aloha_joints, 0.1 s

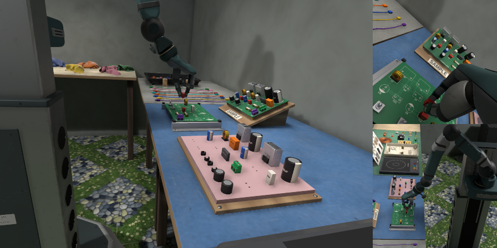R joints 89 42 124 -24 2, 83 -496 892, 2 -2 -100, -2 -100 2, 0, tips 15 37 124, 16 57 126, 6 44 66. Torso joints 725. Base. Camera -678 -318 1044, 91 -24 -33, -23 -97 8
[1.559, 0.741, 2.158, -0.422, 0.039, 0.00, 0.015, 0.037, 0.124, 0.016, 0.057, 0.126, 0.006, 0.044, 0.066, 0.725, 0.000, 0.000, 0.000]

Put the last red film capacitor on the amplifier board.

[1.562, 0.740, 2.158, -0.422, 0.038, 0.00, 0.016, 0.044, 0.122, 0.017, 0.049, 0.123, 0.006, 0.044, 0.066, 0.725, 0.033, 0.000, -0.002]
